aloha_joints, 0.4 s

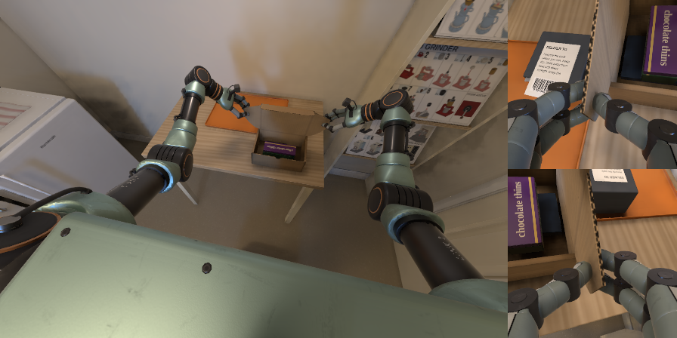R joints 48 9 56 48 -87 4, 711 -168 183, 30 65 -70, 95 -18 24, 0, tips 0 -8 145, 12 8 146, -12 8 146. L joints 48 9 57 48 -87 4, 712 173 183, 30 -64 -70, -95 -18 -25, 0, tips 0 8 145, 12 -8 146, -12 -8 146. Torso joints 718. Base. Head 12 58. Camera 123 14 685, 52 11 -85, 21 -98 0
[0.838, 0.165, 0.989, 0.845, -1.516, 0.074, 0.00, 0.000, 0.008, 0.145, 0.012, -0.008, 0.146, -0.012, -0.008, 0.146, 0.839, 0.157, 0.985, 0.846, -1.514, 0.073, 0.00, 0.000, -0.008, 0.145, 0.012, 0.008, 0.146, -0.012, 0.008, 0.146, 0.718, 0.000, 0.000, 0.000, 0.210, 1.012]

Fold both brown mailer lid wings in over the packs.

[0.739, 0.159, 1.177, 0.803, -1.518, 0.336, 0.00, 0.000, -0.001, 0.141, 0.012, -0.001, 0.143, -0.012, -0.001, 0.143, 0.739, 0.148, 1.179, 0.794, -1.521, 0.340, 0.00, 0.000, 0.002, 0.140, 0.012, 0.000, 0.143, -0.012, 0.000, 0.143, 0.718, 0.000, 0.000, 0.000, 0.210, 1.012]
